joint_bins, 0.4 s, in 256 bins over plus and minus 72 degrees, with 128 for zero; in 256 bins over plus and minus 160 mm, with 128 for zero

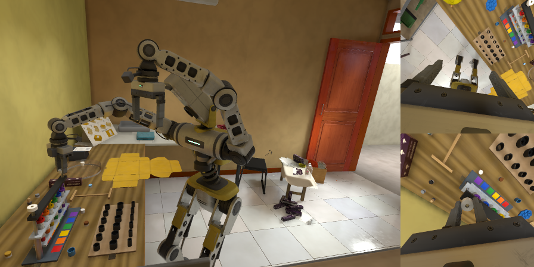R joints -57 144 26 57 137 -74 163, 547 -414 216, 0 0 -100, -27 96 -1, 27. L joints 150 -1 -137 44 -21 111 -149, 440 77 531, 0 0 -100, 0 -100 0, 110. Torso joints 381. Base. Camera 874 654 693, -75 -61 -27, -64 76 7

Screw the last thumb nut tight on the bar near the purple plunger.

128 128 128 128 128 128 128 96 128 128 128 128 128 128 128 255 128 128 128 128
